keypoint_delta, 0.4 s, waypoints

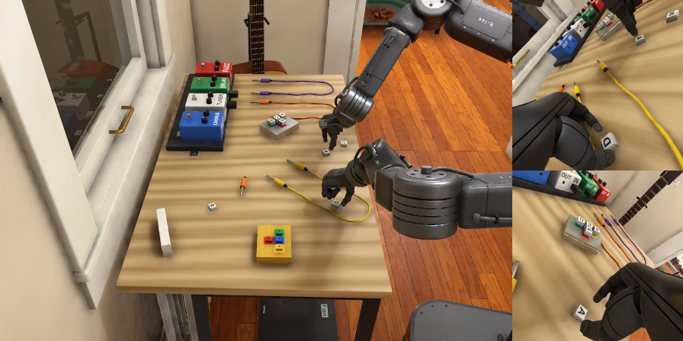R 190 755 1051, 0 100 0, -27 0 96, 16, tips 12 20 104, 12 59 106, 5 36 62, -9 34 56, -18 33 50. L 188 777 844, 0 100 0, 78 0 -63, 15, tips 13 -20 104, 13 -59 106, 5 -36 63, -8 -34 55, -18 -33 50. Base. Camera 801, -1 63 78, 100 1 0

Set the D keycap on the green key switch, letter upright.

R500500500502500495499500504t500500500i500500500m500500500r500500500l500500500 L501510501495500501502500495t500500500i500500500m500500499l500500500 B500500500
